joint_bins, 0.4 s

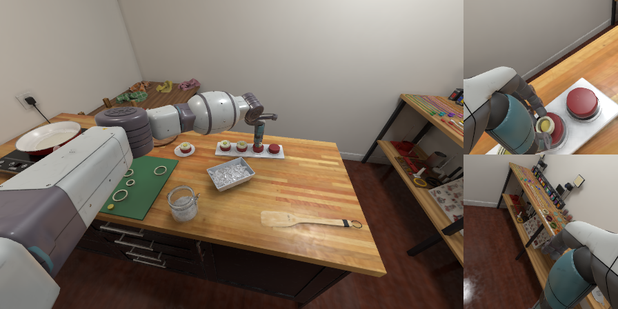R joints 125 102 -82 129 69 -102 65, 422 -584 1307, 0 0 -100, 69 -72 0, 119, tips 21 -14 152, 30 130 154, 6 130 155. L joints 92 23 -89 67 62 -58 50, 895 33 969, -12 -7 -99, -99 7 11, 24, tips 21 -36 153, 30 -84 154, 6 -76 154. Torso joints 539. Base. Head 12 41. Camera 149 17 1525, 74 15 -66, 20 -98 0

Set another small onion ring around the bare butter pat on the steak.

128 128 128 128 128 128 128 255 128 128 128 128 128 128 128 128 128 130 131 117 143 98 132 152 43 128 128 128 128 128 128 128 128 128 128 128 128 128 128 128
